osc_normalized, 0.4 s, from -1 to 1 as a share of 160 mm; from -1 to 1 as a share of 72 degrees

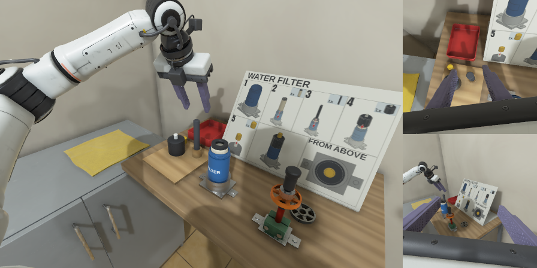R 317 -306 381, 66 74 -14, 71 -68 -20, 128. L 564 366 194, 49 10 -87, 20 -98 0, 56. Base. Head 35 30. Camera 144 52 394, 71 50 -49, 58 -82 0

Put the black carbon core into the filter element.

[0.000, 0.000, 0.000, 0.000, 0.000, 0.000, -1.00, 0.002, 0.009, -0.009, 0.000, 0.000, 0.000, 0.12, 0.000, 0.000, 0.000, 0.000, 0.000]
